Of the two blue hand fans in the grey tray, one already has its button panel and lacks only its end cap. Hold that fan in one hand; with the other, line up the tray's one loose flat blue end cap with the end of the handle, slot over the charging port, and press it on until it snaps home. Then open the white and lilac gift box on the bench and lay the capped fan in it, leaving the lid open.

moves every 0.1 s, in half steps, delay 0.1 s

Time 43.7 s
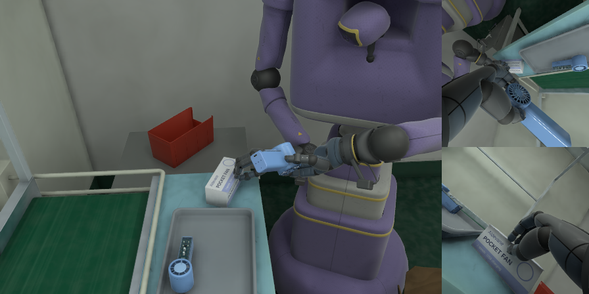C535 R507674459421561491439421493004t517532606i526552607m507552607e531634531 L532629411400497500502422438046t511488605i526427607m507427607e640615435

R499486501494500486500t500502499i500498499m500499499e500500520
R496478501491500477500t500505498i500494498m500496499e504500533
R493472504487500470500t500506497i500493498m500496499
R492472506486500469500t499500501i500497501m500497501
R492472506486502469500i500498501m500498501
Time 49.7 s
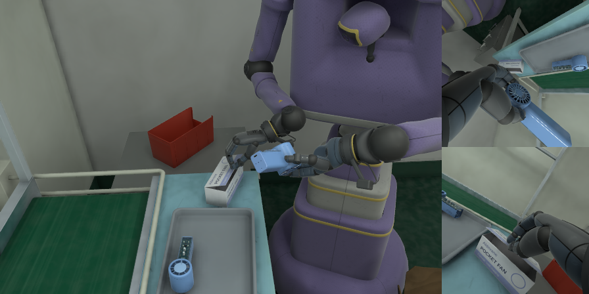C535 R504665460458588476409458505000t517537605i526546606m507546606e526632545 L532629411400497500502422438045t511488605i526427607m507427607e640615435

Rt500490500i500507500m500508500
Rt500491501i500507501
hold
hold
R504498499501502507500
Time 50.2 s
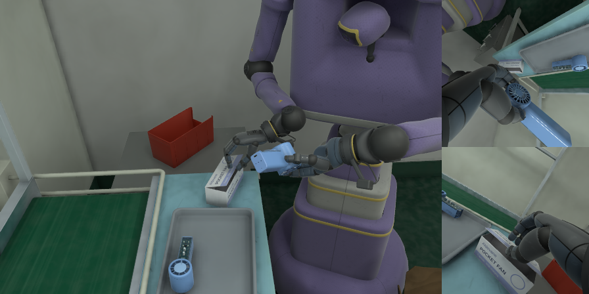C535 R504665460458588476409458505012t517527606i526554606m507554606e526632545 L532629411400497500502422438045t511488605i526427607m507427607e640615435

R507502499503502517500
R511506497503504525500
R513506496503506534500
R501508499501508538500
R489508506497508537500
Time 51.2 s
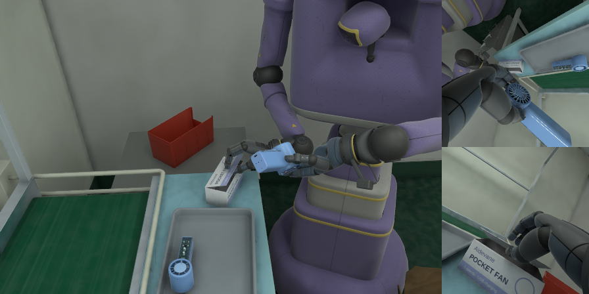C535 R502667461424562482436424512013t517526606i526555607m507555607e533634537 L532629411400497500502422438045t511488605i526427607m507427607e640615435

hold
Rt500507500i500495500m500495500
hold
Rt500507499i500495500m500495500
Rt500506499i500495500m500495500
Ri500495500m500495500
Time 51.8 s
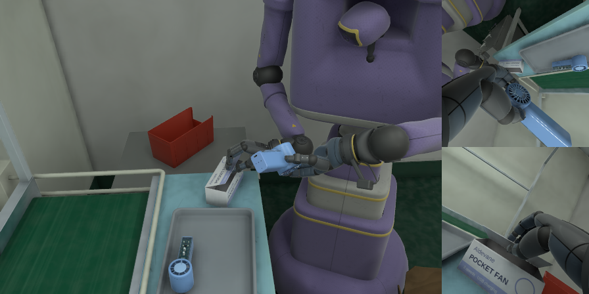C535 R501667461424562482436424512001t517533606i526549607m507549607e533634537 L532629411400497500502422438045t511488605i526427607m507427607e640615435

Rt500501499i500499499m500500499
Rt500505498i500498498m500499499
Rt501510496i500495497m500498498
R499496501497500497500t501509497
R497494503494502492500
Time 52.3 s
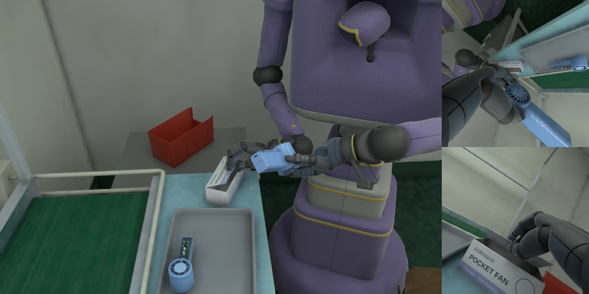C535 R501667461424562482436425512000t517534605i526548606m507548606e533634537 L532629411400497500502422438045t511488605i526427607m507427607e640615435

R494490506491502483500
R492484506489502475500
R487480507486502469500
R484480507484502468500
R483480509484502468500
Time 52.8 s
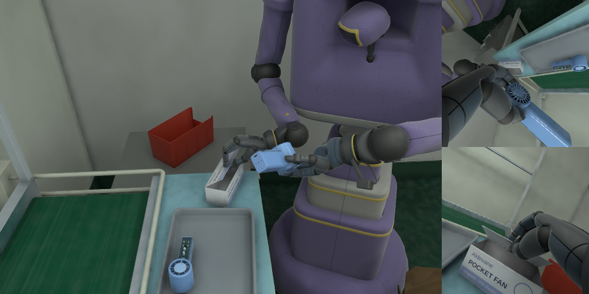C535 R499665462438575476422441520000t517535605i526548606m507548606e532634542 L532629411400497500502422438045t511488605i526427607m507427607e640615435

R483482509486504469500 Lt500472493i501521495m501512498
R482484510484504470500
R482486510483504469500
R479486510484506468500e486494517
R479488510486506469500e484494513
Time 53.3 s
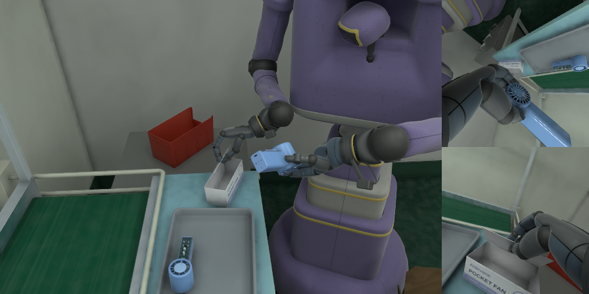C535 R495661463462586465409471529000t517535605i526548606m507548606e530632549 L532629411400497500502422438045t511488605i526427607m507427607e640615435

R477490511486506469500
R477494511486506469500
R477496511486508469500
R477498511487508467500
R477500511487506467500
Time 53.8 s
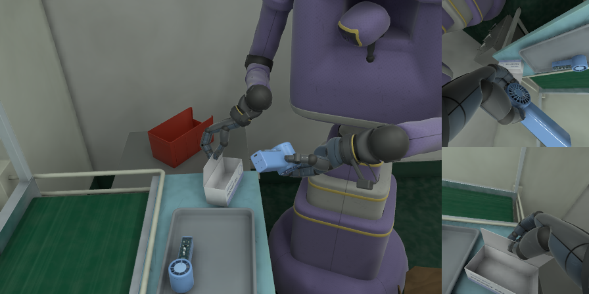C535 R489660466485588455407503537000t517535605i526548606m507548606e527631553 L532629411400497500502422438045t511488605i526427607m507427607e640615435

R477504511487506467500
R477506511489506466500e483494509
R480506511489504466500
R482506510490504470500
R487504507491504477500
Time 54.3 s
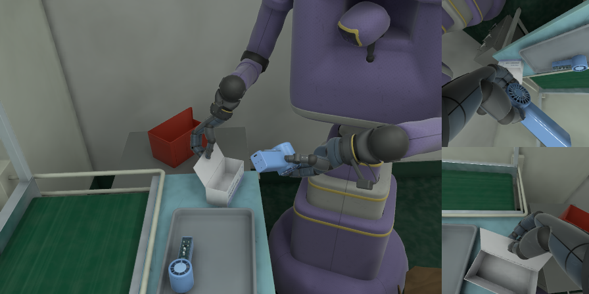C535 R484662468510583446415536538000t517535605i526548606m507548606e524629555 L532629411400497500502422438045t511488605i526427607m507427607e640615435

R493502504494502486500
R497500503497502494500
hold
R501496501500500500500
hold
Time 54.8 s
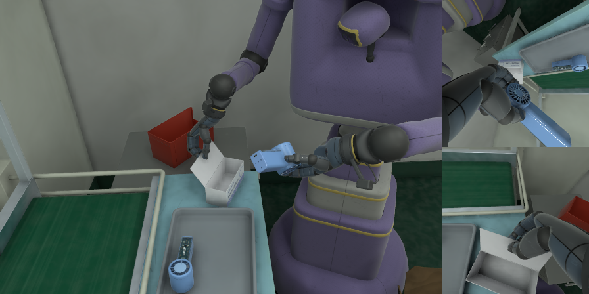C535 R482662468517580443419545538000t517535605i526548606m507548606e523629556 L532629411400497500502422438045t511488605i526427607m507427607e640615435

hold
hold
Rt500503499i500497499 L497494508507498499500
Rt500501500i500499500m500499500 L490492518516496499500
Rt500498500i500502500m500502500 L483488528523496500500
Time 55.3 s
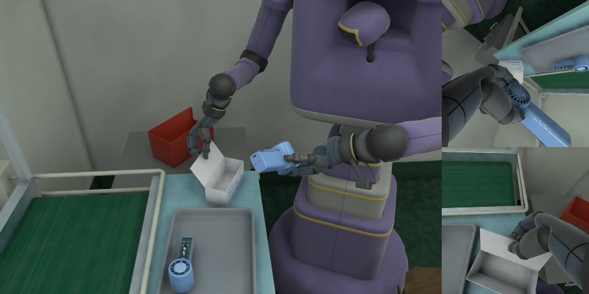C535 R482662468517580443419545538000t517535605i526548606m507548606e523629556 L532628412400498499502424435045t511488605i526427607m507427607e639615435

R501496501t500496500i500504500m500504500 L477486534528494500500
R496486504t500490500i500510500m500509500 L476484535533492499500e482498510
R489470506t500477500i500521500m500518500 L476484535533492499500e486494503
R484450504t500468500i500528500m500524501 L477484537533494499500e489494497
R486432500499496501500t500472500i500525500m500525500 L479484535533494499500e489494497
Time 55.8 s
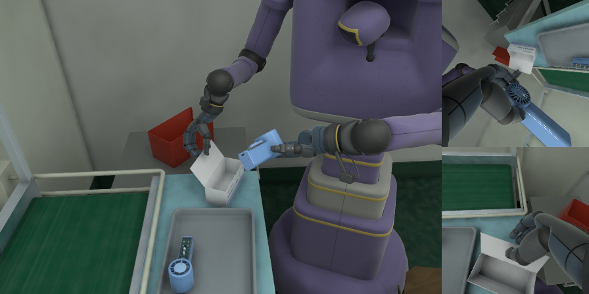C535 R480658469517580443419545538029t517519606i526563607m507563607e522628556 L525626421400500492506445417045t511488605i526427607m507427607e635615438

R499412490499490501500 L483486528527494499500e490494499
R513400476499484504500 L487488521517496500500e492496500
R520406455497476506500 L494494511508498500500e494498500
R524420436497468506500
R525432429497466506500
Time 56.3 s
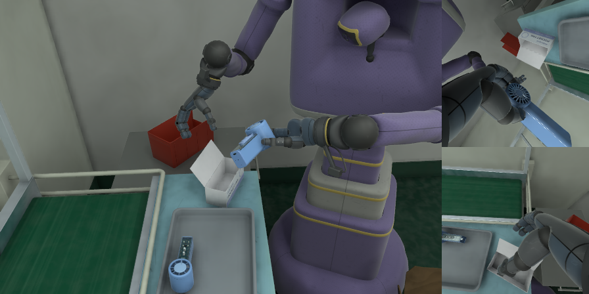C535 R482636462523580444413542524072t517496605i526584607m507584607e512626549 L521624426401503489509461408045t511488605i526427607m507427607e634614438

R527440428496466507500 L503496503
R530444433494464506500
R534444441494464506500
R541440450496464507500
R547440459496466507500e473478451
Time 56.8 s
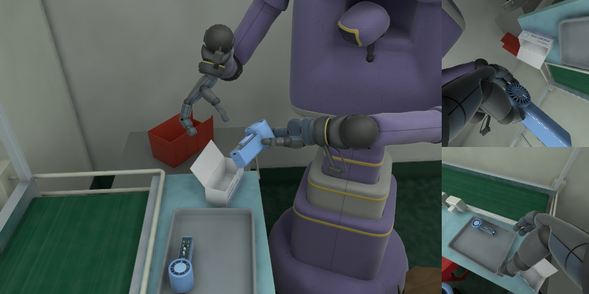C535 R490620445535580451407537493072t517496605i526584607m507584607e502623532 L521624426401503489509461409045t511488605i526427607m507427607e634614438

R552438467494466506500
R559440474494464506500e473474459
R566450473494464506500e463466466
R566466473496470507500e463464472
R549490479497480503500e484480482
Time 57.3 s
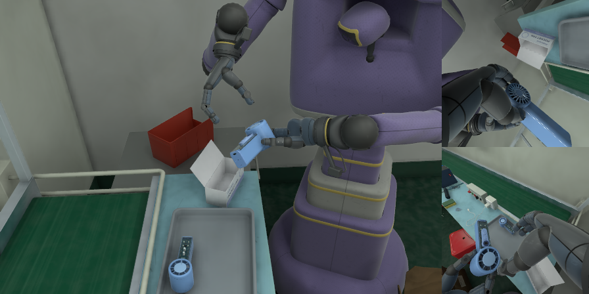C535 R505606437544581461412529462072t517496605i526584607m507584607e494616520 L521624426401503489509461408045t511488605i526427607m507427607e634614438

R531510486e503500492
R516512493
hold
hold
hold
R511502500501498501500t500505500i500496500m500496500
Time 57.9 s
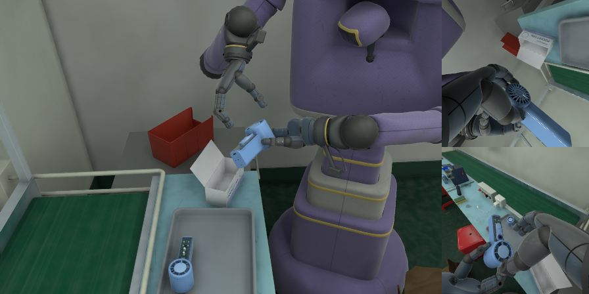C535 R510607434546581463415529456072t517496605i526584607m507584607e492614518 L521624426401503489509461409045t511488605i526427607m507427607e634614438

R520508497503496503500
R524516493504494501500t500505500i500496500m500496500
R525522491504496501500t500505500i500496500m500496500
R523520491t500505500i500496500m500496500
R516516493t500505500i500495500m500495500
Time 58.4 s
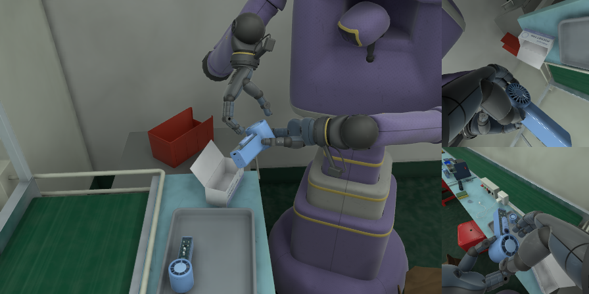C535 R515612432546582467416529454060t517503606i526578607m507578607e494615516 L521624426401503489509461409045t511488605i526427607m507427607e634614438

R508508497t500505500i500495500m500495500
Rt500504500i500495500m500495500
Rt500504500i500495500m500495500
Rt500504500i500495500m500495500
Rt500504500i500495500m500495500
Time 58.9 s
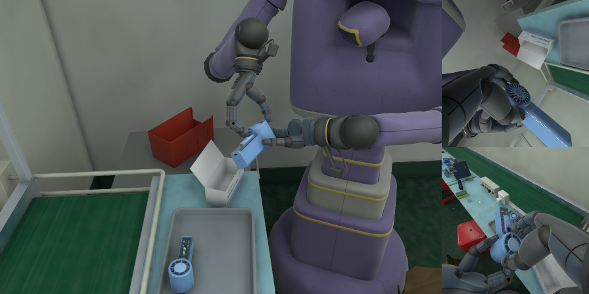C535 R516613431546583467415528455048t517509606i526573607m507573607e495616516 L521624426401503489509461409045t511488605i526427607m507427607e634614438

Ri500497500m500498500
Rt500515498i500490498m500495499
Rt501525495i500482496m500491498
Rt502528494i500479495m500489498
Rt502529494i500478495m500487498
Rt502528493
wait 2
Lt500486498i500511498m501506499
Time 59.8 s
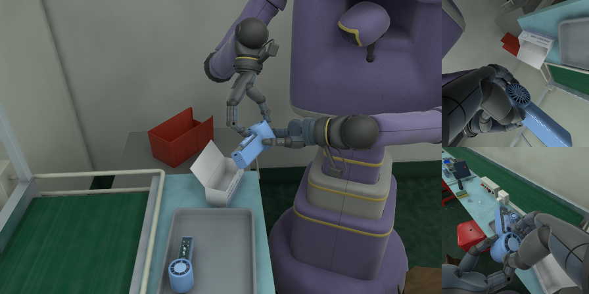C535 R516613431546583467415529455044t517512606i526572607m507572607e495616516 L521624426401503489509461409047t511489605i526426607m507426607e634614438

Lt499500500i500499500m500499500
Lt500502500i500498500m500498500
Lt500504500i500496500m500496500
R504498501500498500500 Lt501513500i500491500m500490500
Lt504515500i500494500m500488500
Lt504509500i500498499m500494499
Lt504502500m500501499
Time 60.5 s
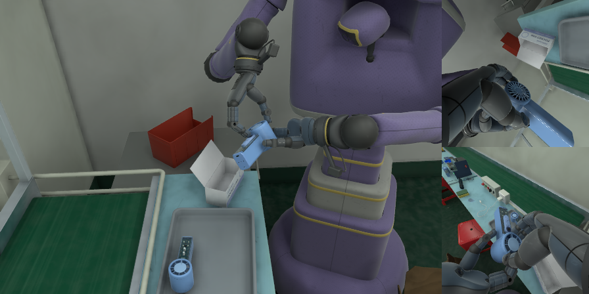C535 R516614431546582467416529454044t517512605i526572607m507572607e495616516 L521623426401503489509461409071t514503605i526416607m507416607e634614438

hold
Lt501498500i500501500
L511498503
L525496503
R497492503 L544496504
R489486509 L558496504
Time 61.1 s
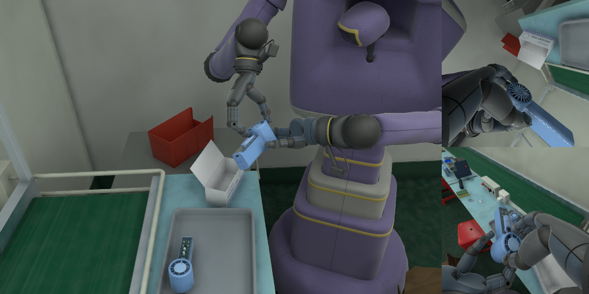C535 R516614431546582467416529454044t517512605i526572607m507572607e495616516 L523623427401503489509461409067t516501605i526418606m507418606e636615438

R477484517501500501500 L569496501
R463488526504498507500 L576496497
R458510531509494514500 L582496491
R465544533511492523500 L585496489
R472568531513490527500 L575498487
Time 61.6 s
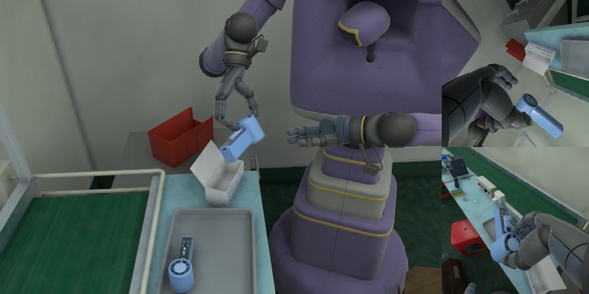C535 R508613436542586471415526453044t517512605i526572607m507572607e491613521 L541623426401503489509460409067t516501605i526418606m507418606e654619437

R476576533516490527500 L555496490
R476574535516490527500 L533496496
R479572541514490528500 L513498499
R485570552514490528500e490488547
R494564565516490527500e490484552
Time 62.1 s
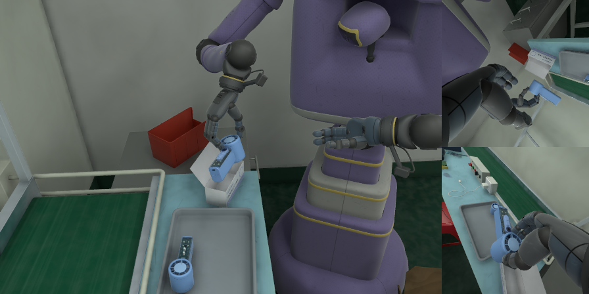C535 R500633446521597487415512448044t517512605i526572607m507572607e488612534 L554623424401503489509461409067t516501605i526418606m507418606e665620437

R504552578514492523500 L501496501
R514538588511492520500
R519534581509494514500
R517542562506496511500t504529493
R511544540504498507500
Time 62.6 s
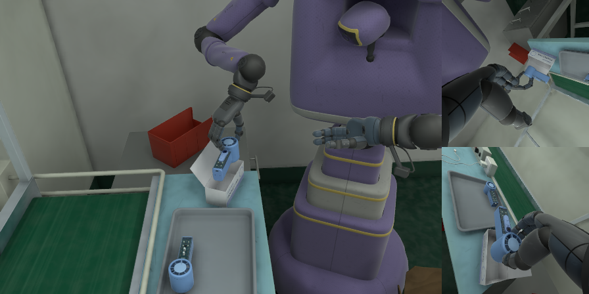C535 R501648466502600499418501443044t517512605i526572607m507572607e487607550 L554623424401503489509461409067t516501605i526418606m507418606e665620437

R507536518
R503520506
R501508501
hold
hold
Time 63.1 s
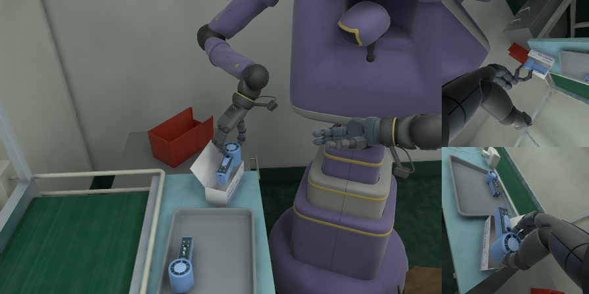C535 R502657471499600501418500443044t517512606i526572607m507572607e489608555 L554623424401503489509461408067t516501605i526418606m507418606e665620437

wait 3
R503496500
hold
R503496500
hold
hold
R497502506
R494510508503498500500
R494514508504498499500
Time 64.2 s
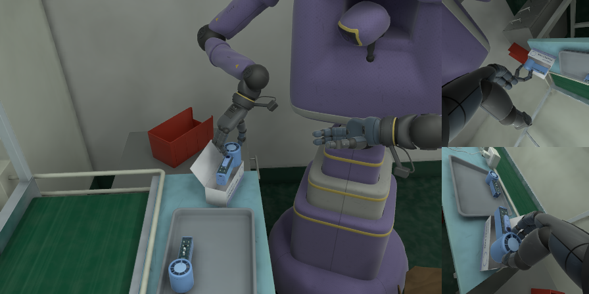C535 R502657471499600501418500443044t517512606i526572607m507572607e489608555 L554623424401503489509461408067t516501605i526418606m507418606e665620437

R499518507
R500520506e499500499
R503522503
R500528500
R503534500500498503500
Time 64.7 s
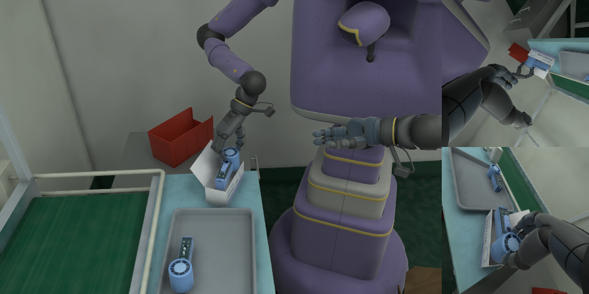C535 R501663472500600503419502442044t517512606i526572607m507572607e489607555 L554623424401503489509461408067t516501605i526418606m507418606e665620437

R503532500503498506500
R503526497503496508500
R503520497
R503514500500498503500
R501510501
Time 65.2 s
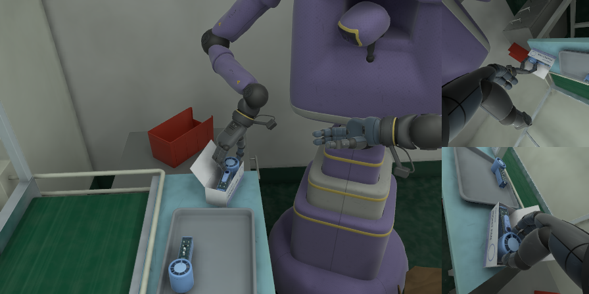C535 R501671472496600505420499440044t517512606i526572607m507572607e492612554 L554623424401503489509461408067t516501605i526418606m507418606e665620437

R501508501
hold
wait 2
R501500504t501515498i500489498m500494499
Rt499500500i500501500m500501500
R501498504t500498500i500502500m500502500
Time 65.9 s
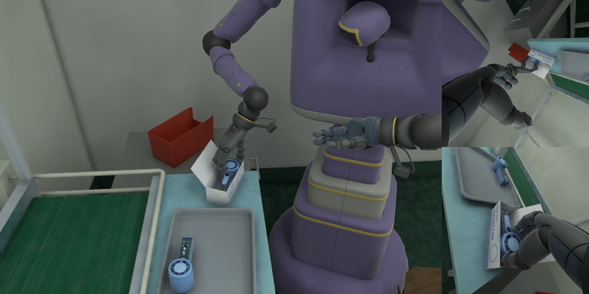C535 R501673471495600505420499440044t517512606i526572607m507572607e493612554 L554623424401503489509461408067t516501605i526418606m507418606e665620437

Rt500495500i500504500m500504500
R500498503t500489500i500507500m500507500
Rt500488500i500508500m500508500
Rt500488500i500508500m500508500
R501498501t500491499i500499500m500506500
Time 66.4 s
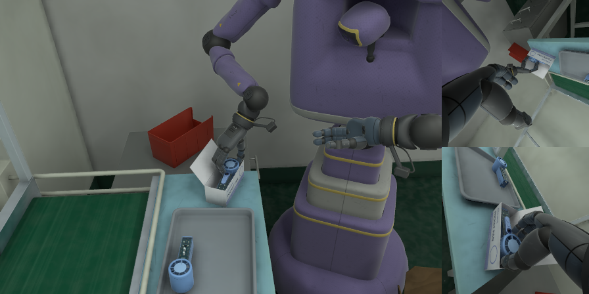C535 R501672471495600505420499440056t517507606i526578607m507578607e493612554 L554623424401503489509461408067t516501605i526418606m507418606e665620437

R503494500t500496500m500499500
R503488500t500506500
R503480500t500516500i500491500m500495500
R503472500t501524499i500486499m500493500
R508454497t500496500i500499500m500499500
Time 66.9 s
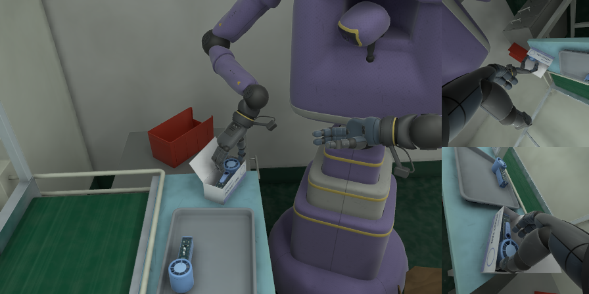C535 R501671471495600505420499440054t517507606i526577607m507577607e492612554 L554623424401503489509461408067t516501605i526418606m507418606e665620437

R514436494i500503500m500503500
R521424493e489496480
R524422490e491500475
R520436491e496504476
R516456496e500504483
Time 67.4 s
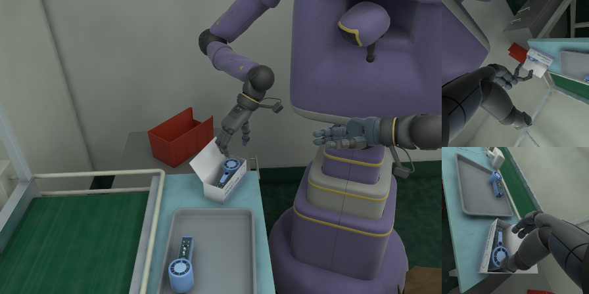C535 R505654470495600505420499440056t517504606i526576607m507576607e490610551 L554623424401503489509461408067t516501605i526418606m507418606e665620437

R508478500
R503490500
hold
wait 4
R501500501
hold
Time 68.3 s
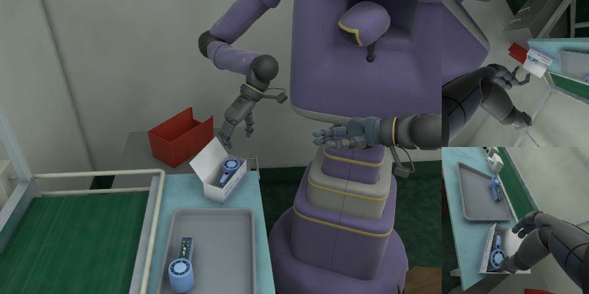C535 R506649469495600505420499440057t517504606i526576607m507576607e490611549 L554623424401503489509461408067t516501605i526418606m507418606e665620437

hold
hold
hold
hold
hold
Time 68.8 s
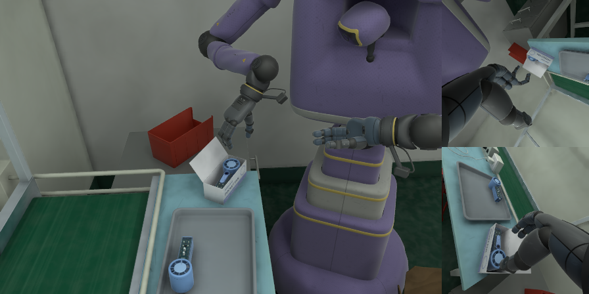C535 R506649469495600505420499440057t517504606i526576607m507576607e490611549 L554623424401503489509461408067t516501605i526418606m507418606e665620437

hold
hold
hold
hold
hold
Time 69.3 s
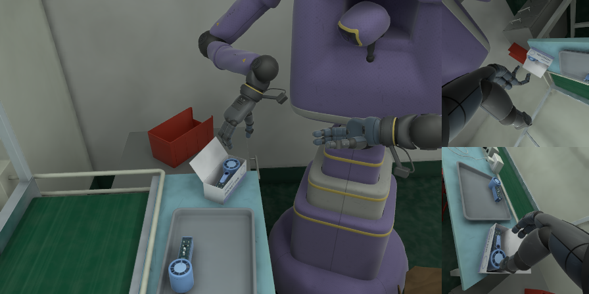C535 R506649469495600505420499440057t517504606i526576607m507576607e490611549 L554623424401503489509461408067t516501605i526418606m507418606e665620437

done
